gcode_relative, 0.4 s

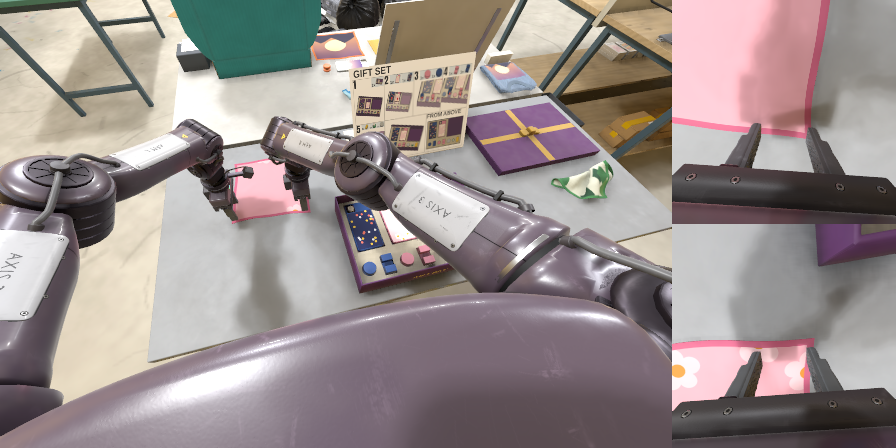R 605 -30 23, -1 0 -100, -100 7 1, 52. L 620 188 27, 0 0 -100, -100 7 0, 53. Base. Head -14 60. Camera 123 -15 692, 48 -12 -87, -24 -97 0

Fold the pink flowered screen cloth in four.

T1 G91 G1 X-0.2 Y0.4 Z-3.5
T2 G91 G1 X-0.3 Y0.1 Z-4.6
